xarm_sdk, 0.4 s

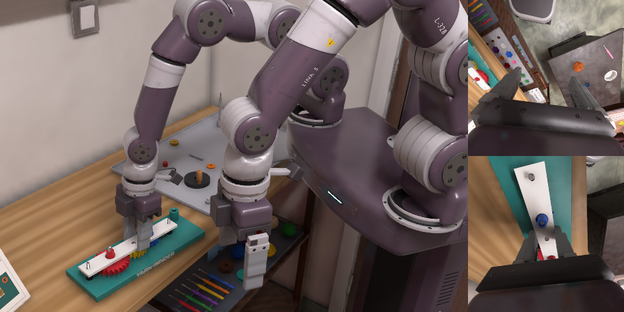R 481 -153 49, 9 5 -99, -45 89 0, 36. L 378 169 233, 0 0 -100, 0 100 0, 94. Base. Camera 623 717 743, -33 -81 -48, -93 36 5
right.set_servo_cartesian([480.6, -153.0, 48.9, 179.9, 5.8, -153.2])
right.set_gripper_position(323)
left.set_servo_cartesian([377.9, 169.1, 232.6, 180.0, -0.1, 180.0])
left.set_gripper_position(850)
base.move(0.0, 0.0, 0.0)

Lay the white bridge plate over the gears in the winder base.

right.set_servo_cartesian([479.4, -153.7, 53.9, 180.0, 5.7, -153.3])
right.set_gripper_position(459)
left.set_servo_cartesian([378.5, 168.9, 232.5, 180.0, -0.1, 180.0])
